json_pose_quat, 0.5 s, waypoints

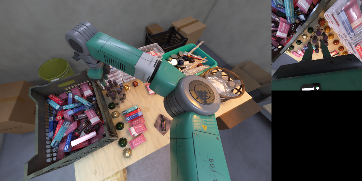R 569 39 255, 0 1 -100, 92 -39 0, 29. Base. Camera 261 -21 657, 45 -15 -88, -33 -94 0
{"arm": {"position": [0.569, 0.039, 0.255], "rotation": [0.002, -0.835, -0.551, -0.002], "gripper": 0.029}, "base": [0.000, 0.000, 0.000]}

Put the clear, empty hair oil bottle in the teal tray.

{"arm": {"position": [0.588, 0.053, 0.237], "rotation": [-0.001, -0.810, -0.587, -0.004]}}
